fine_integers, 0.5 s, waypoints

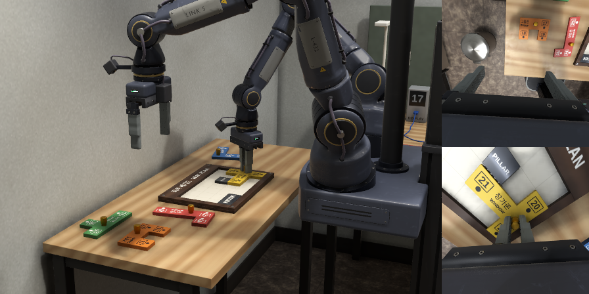R 422 -160 772, 0 0 -100, 83 -56 -1, 15. L 410 414 1020, 0 0 -100, 0 -100 0, 110. Base. Camera -247 1517 1371, 39 -88 -28, -91 -41 0
42150,-15992,77210,-27734,-14637,8,1457,41041,41377,102031,31404,0,-25,11000,0,0,0

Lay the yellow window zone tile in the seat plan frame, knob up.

42136,-15995,77073,-27752,-14557,-64,2957,41062,41355,102033,31409,-1,-14,11000,-2,4,-1
